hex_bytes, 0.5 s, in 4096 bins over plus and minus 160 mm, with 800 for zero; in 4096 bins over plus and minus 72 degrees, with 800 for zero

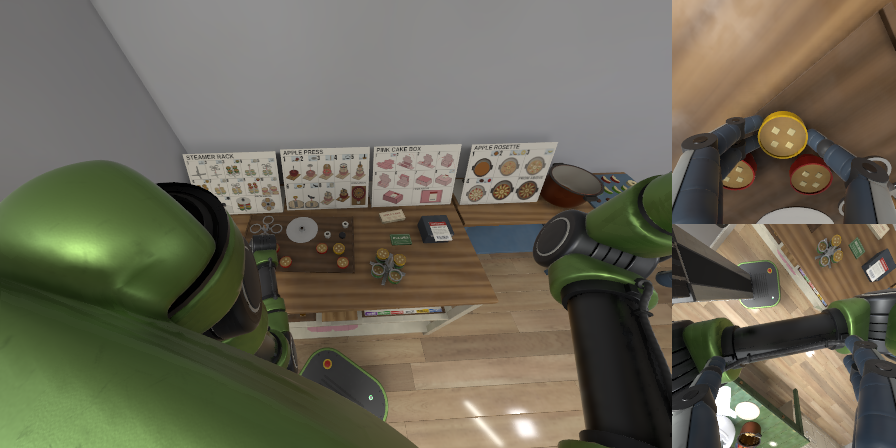R 301 206 18, 0 100 0, 54 0 84, 126, tips 0 -75 146, 12 74 147, -12 74 147. L -294 875 437, 0 100 1, -69 -1 72, 44, tips 0 31 145, 12 -30 146, -12 -30 147. Base. Head 33 54. Camera 1706, 0 81 59, 100 0 0

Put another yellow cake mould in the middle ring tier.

8008008008008008000008008008008008008008008008006446125DC80180083BC49800800800800800800800800800800800800800800
